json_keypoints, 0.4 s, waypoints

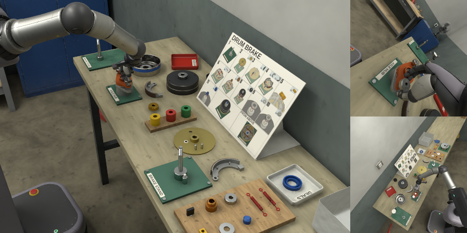R 471 -201 94, 0 -1 -100, 18 98 -1, 35, tips 13 15 105, 20 63 106, 5 63 105, -8 34 52. Base. Camera -157 -1414 898, 47 66 -59, 82 -58 0
{"arm": {"points": [470.8, -199.9, 213.7, 465.5, -227.9, 93.9, 475.5, -173.5, 93.6], "thumb": [13.2, 14.9, 104.9], "index": [20.1, 62.8, 105.5], "middle": [5.4, 62.8, 105.2], "ring": [-8.1, 34.3, 51.9]}, "base": [0.0, 0.0, 0.000]}

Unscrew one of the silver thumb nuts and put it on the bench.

{"arm": {"points": [470.5, -200.1, 214.9, 444.9, -209.1, 94.8, 497.2, -191.1, 95.0], "thumb": [12.8, 15.3, 104.9], "index": [20.1, 62.5, 105.5], "middle": [5.4, 63.1, 105.2], "ring": [-8.1, 34.3, 54.9]}, "base": [-0.1, -0.2, 0.000]}
